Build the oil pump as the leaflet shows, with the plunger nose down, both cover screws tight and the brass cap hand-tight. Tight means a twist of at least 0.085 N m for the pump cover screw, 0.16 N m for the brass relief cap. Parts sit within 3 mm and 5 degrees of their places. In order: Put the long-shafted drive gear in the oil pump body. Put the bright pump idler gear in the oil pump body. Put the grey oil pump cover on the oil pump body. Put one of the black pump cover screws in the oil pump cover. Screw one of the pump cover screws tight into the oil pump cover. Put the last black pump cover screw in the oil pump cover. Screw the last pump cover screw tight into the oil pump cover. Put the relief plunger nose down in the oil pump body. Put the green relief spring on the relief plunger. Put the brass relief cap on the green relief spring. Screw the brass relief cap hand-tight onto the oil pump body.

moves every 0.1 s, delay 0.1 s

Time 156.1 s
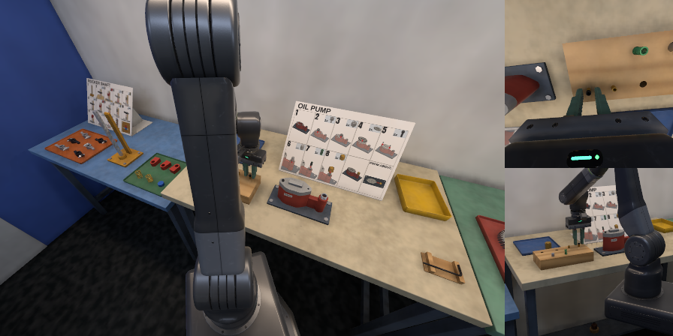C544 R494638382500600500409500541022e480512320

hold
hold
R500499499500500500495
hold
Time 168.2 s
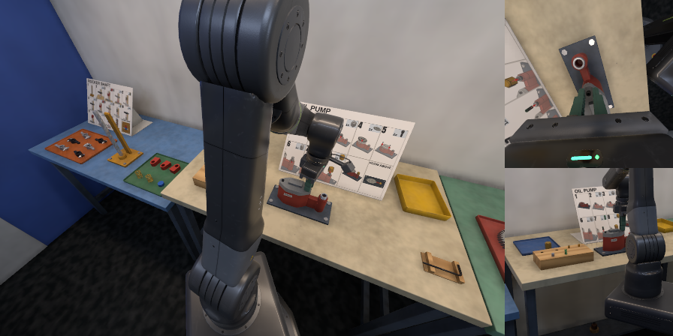C544 R545627357500600500449500414014e495509306

R499499500500445500500
R499500500500444500500
R499500499500444500500
R499499499500448500500
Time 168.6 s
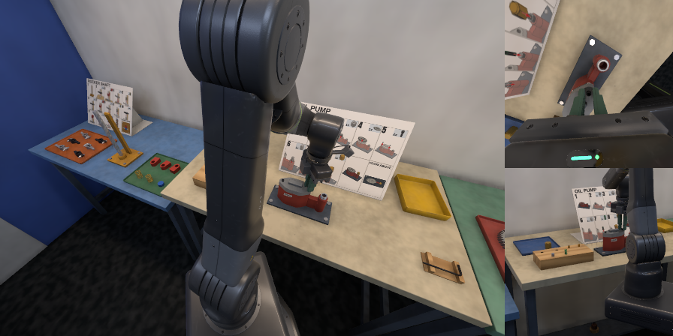C544 R545627357500600500529500404014e495509306

R499499499500467500500
hold
hold
hold
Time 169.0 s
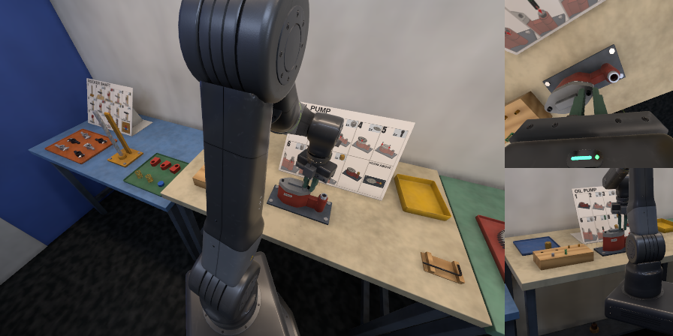C544 R545627357500600499571500430014e495509306

R499500500500500500486
hold
hold
hold
hold
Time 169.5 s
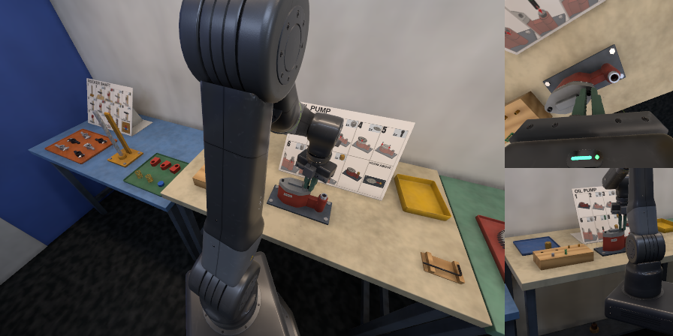C544 R544627357500600499571500430008e495509306

hold
R500499499501512500500
R500499499501534500500
R500499499500550500500
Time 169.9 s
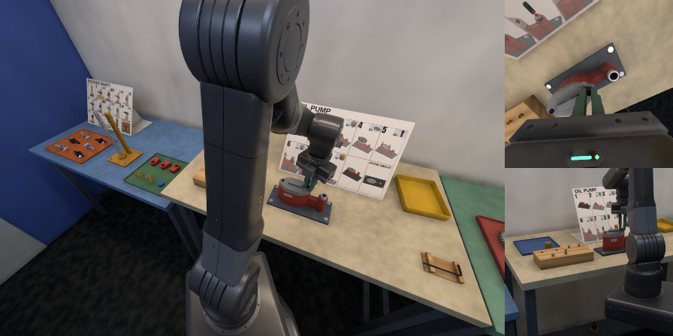C544 R545627357500600500554500416008e495509306

R500499499499556500500
R500499499500557500500
R500499499500556499500
R500499499499556500500
